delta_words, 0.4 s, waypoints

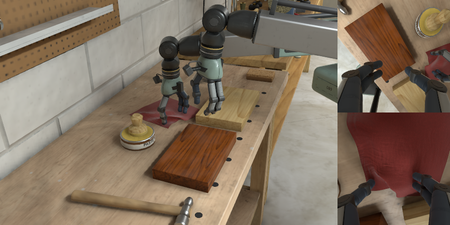R -13 596 1103, 1 100 2, 65 -2 76, 81, tips 0 -50 146, 12 48 147, -12 49 147. L 76 462 906, -13 99 2, -49 -8 87, 48, tips 0 33 146, 12 -32 147, -12 -32 147. Camera 615, -2 47 88, 100 5 0

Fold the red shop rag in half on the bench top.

R down 3 open 1t500500500i500500500m500500500 L right 0 open 1t500500500m500500500
